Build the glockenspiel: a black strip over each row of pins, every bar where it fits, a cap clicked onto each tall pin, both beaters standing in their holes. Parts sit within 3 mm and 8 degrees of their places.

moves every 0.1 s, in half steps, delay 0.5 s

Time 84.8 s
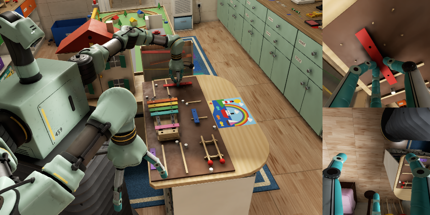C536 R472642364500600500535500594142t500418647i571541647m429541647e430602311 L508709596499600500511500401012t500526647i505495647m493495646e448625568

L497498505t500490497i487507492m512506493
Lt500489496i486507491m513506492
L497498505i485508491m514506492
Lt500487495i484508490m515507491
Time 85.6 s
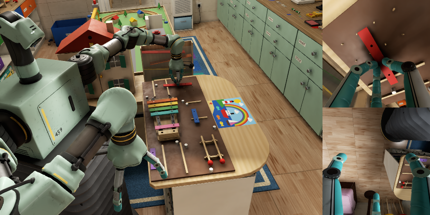C536 R472642364500600500535500594142t500418647i571541647m429541647e430602311 L508709597499600499510499401008t500524646i505498646m493498646e449625567

Lt500483492i480511484m520509486
Lt500482492i479511483m520510485
Lt500481491i478512482m521510484
Lt500480491i477512482m522511484
Li476513481m523511483
Lt500478490i475513480m524512482
Lt500478489i475514478m525512480
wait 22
L496498502
L496498500
L497498498
hold
L497498498
hold
hold
L495476497
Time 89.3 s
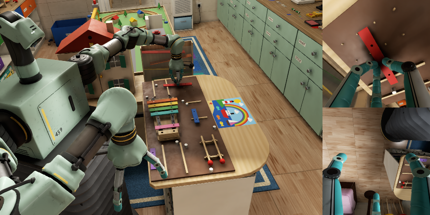C536 R472642364500600500535500594142t500418647i571541647m429541647e430602311 L508709597499600499510499401007t500524646i504499646m494498646e449625568

L492450491
L483418469500500500500e448504518
L467396444e422508527
L449402413498500499500e405512528
L433422388e398512524
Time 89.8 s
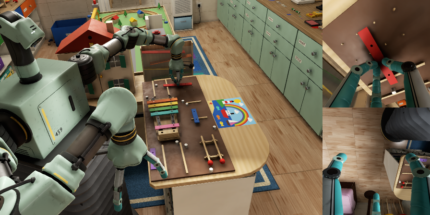C536 R472642364500600500535500594142t500418647i571541647m429541647e430602311 L508709597499600499511499401007t500524646i504498646m494498646e449625568

L424452368498498499500e404514519
L418476358497498498500e414518513
L419496356e426518508
L421512365496500500500e440520505
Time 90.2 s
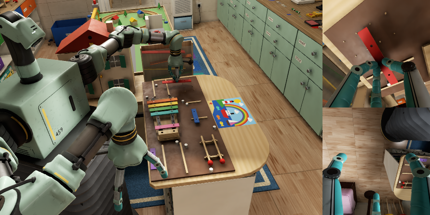C536 R472642364500600500535500594142t500418647i571541647m429541647e430602311 L506700593499600499510499401007t500524646i504498646m494498646e441625570

L437526392496500500500e462518501
L457534427e479516500
L475528460e491510499
L488516481e498508499
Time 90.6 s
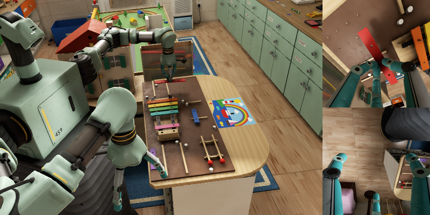C536 R472642364500600500535500594142t500418647i571541647m429541647e430602311 L496690575500600499511499401007t500524646i504498646m494498646e425627574

hold
hold
hold
hold
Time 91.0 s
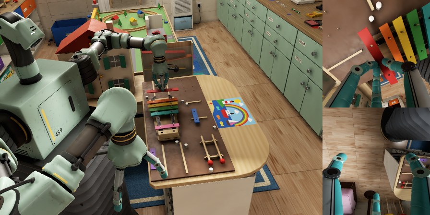C536 R472642364500600500535500594142t500418647i571541647m429541647e430602311 L486693557501600498511498401007t500524646i504498646m494498646e417630574

L497498498499500497500
L497500498500500493500
L497502498501500491500
L498504499
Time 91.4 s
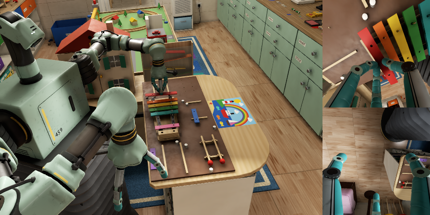C536 R472642364500600500535500594142t500418647i571541647m429541647e430602311 L485696555501600497511497401007t500524646i504498646m494498646e416631574

L497508501
L498510499
L497510501
L497510498
L498510499
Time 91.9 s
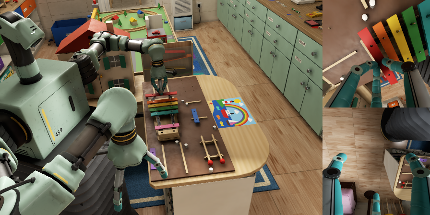C536 R472642364500600500535500594142t500418647i571541647m429541647e430602311 L485696554503600497511496401007t500524646i504498646m494498646e415632574

L497510498
L497510498
L497510498
L498508499
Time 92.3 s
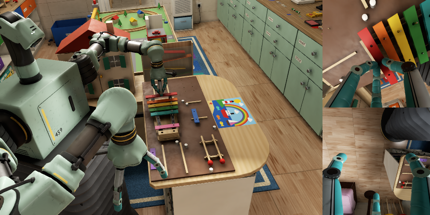C536 R472642364500600500535500594142t500418647i571541647m429541647e430602311 L485698555504600497511496401007t500524646i504498646m494498646e414633574

hold
hold
hold
hold
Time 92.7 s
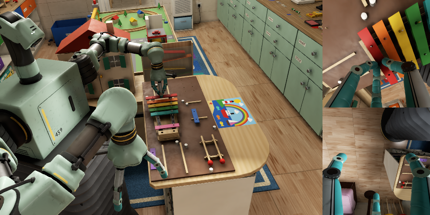C536 R472642364500600500535500594142t500418647i571541647m429541647e430602311 L485700555504600497511496401007t500524646i504498646m494498646e414633574

L498498499t500480491i478512482m521511483
L498496499t500489495i493504492m507503493
L498492499t500498499i512493499m490493500
L498486496t500502501i518490501m484490502
L494472483t500504501
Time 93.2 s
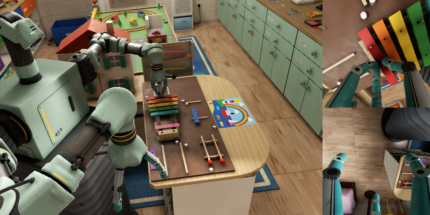C536 R472642364500600500535500594142t500418647i571541647m429541647e430602311 L485701555505600497511496401007t500524646i504498646m494498646e414633574

L492462461500496500500e509496501
L489460422500484500500t500501500e522502499
L486466384502468501500i502499500m498499500e543506497
L484476355502450501500e565504496
L481486341502436501500e591498490
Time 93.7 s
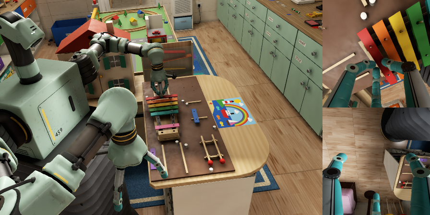C536 R472642364500600500535500594142t500418647i571541647m429541647e430602311 L485701554504600497511496401018t500523646i512493645m487493645e414633574

L480492338501428503500e612490486
L480494343499426502500e632474475
L483494349499428502500
L484494355499430502500
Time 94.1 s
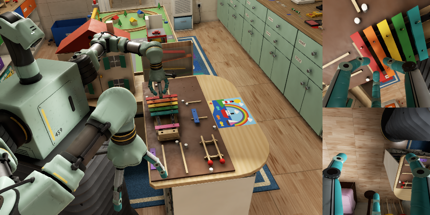C536 R472642364500600500535500594142t500418647i571541647m429541647e430602311 L484696545505600497517496402035t500526647i522488647m478487647e416633574

L490496353499428502500e686420422
L497496346498426503500e694424395
L498498335498424503500e697446366
L491500327496422502500e687468344
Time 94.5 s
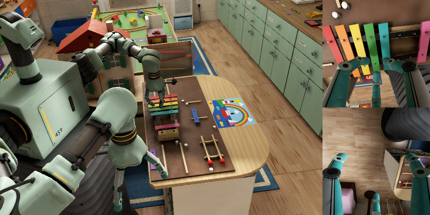C536 R472642364500600500535500594142t500418647i571541647m429541647e430602311 L482694520504600500550498414036t500526647i523487647m477487647e432632572

L477504323496420502500e670494325
L463508328496420502500e646512319
L457520339496426502500
L463538352495436501500e590546328
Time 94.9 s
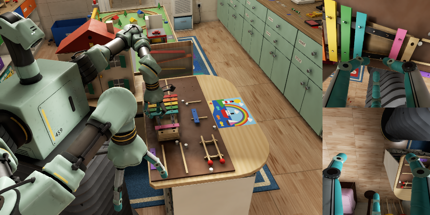C536 R472642364500600500535500594142t500418647i571541647m429541647e430602311 L481694498503600502579498438036t500526647i523487647m477487647e459621563

L473552383497452501500
L483558421497470501500
L492550458497484501500
hold
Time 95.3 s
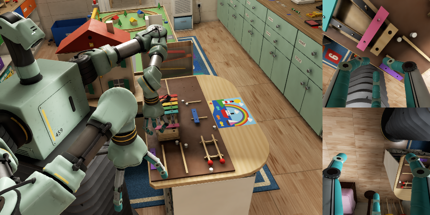C536 R472642364500600500535500594142t500418647i571541647m429541647e430602311 L479694471501600502597499475036t500526647i523487647m477487647e487617537

L498514496
hold
hold
hold
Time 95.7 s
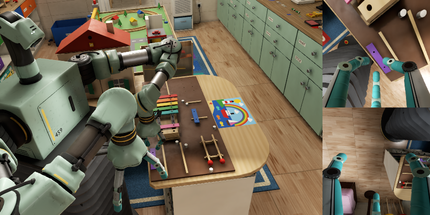C536 R472642364500600500535500594142t500418647i571541647m429541647e430602311 L475701451500600501600500504036t500526647i523487647m477487647e500624513

hold
hold
hold
L498500503
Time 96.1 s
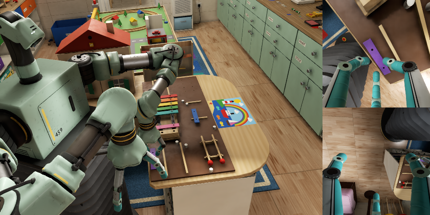C536 R472642364500600500535500594142t500418647i571541647m429541647e430602311 L474706449500600500600500507036t500526647i523487647m477487647e500628511

hold
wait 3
L500506500
L500516500
L500524500
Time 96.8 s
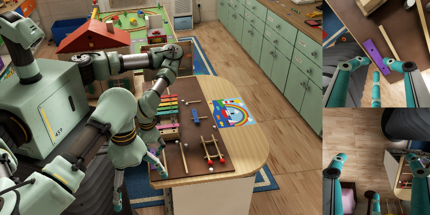C536 R472642364500600500535500594142t500418647i571541647m429541647e430602311 L475706449500600500600500507036t500526647i523487647m477487647e500628512

L498526499
L498518499
hold
hold
hold
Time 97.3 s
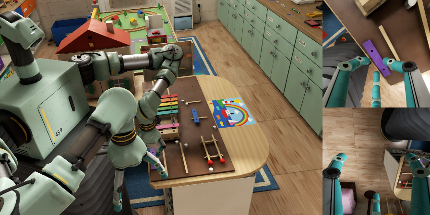C536 R472642364500600500535500594142t500418647i571541647m429541647e430602311 L475707449500600500600500507036t500526647i523487647m477487647e500629512

Lt500496500i496502500m504502500
Lt500495500i495503500m505502500
Lt500495500m505503500
Lt500499500i495503500m505503500
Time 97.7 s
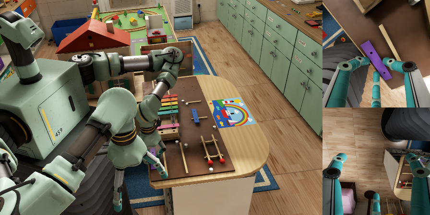C536 R472642364500600500535500594142t500418647i571541647m429541647e430602311 L475710449500600500600500507036t500526647i523487647m478487647e500631511

Lt500501500i495503500m505503500
Li495503499m505503499
Li494504499m506504499
Li495504499m505504499
Li495503500m505503500
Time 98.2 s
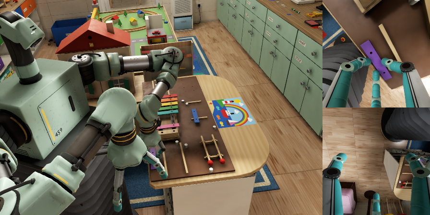C536 R472642364500600500535500594142t500418647i571541647m429541647e430602311 L475710449500600500600500507028t500522647i519489647m481489647e500631511

Li495504500m505503500
Li495504499m505504499
Lt500498499i494505499m506504499
Li494505499m505504499
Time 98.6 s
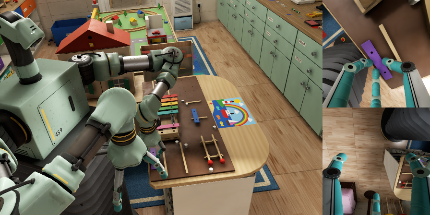C536 R472642364500600500535500594142t500418647i571541647m429541647e430602311 L475710449500600500600500507022t500525647i514491647m486491647e500631511

Li494504499m505504499
Lt500493498i494505496m506505496
Lt500492497i493506494m507505495
Lt500491497i492506494m508506494
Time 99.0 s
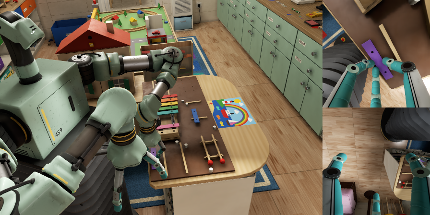C536 R472642364500600500535500594142t500418647i571541647m429541647e430602311 L475710449500600500600500507016t500526647i510493648m491493647e500631511

Lt500493498i491506494m508506495
Lt500493498i490507494m509507494
Lt500492497i489508493m511508493
Lt500491496i488508492m512508492
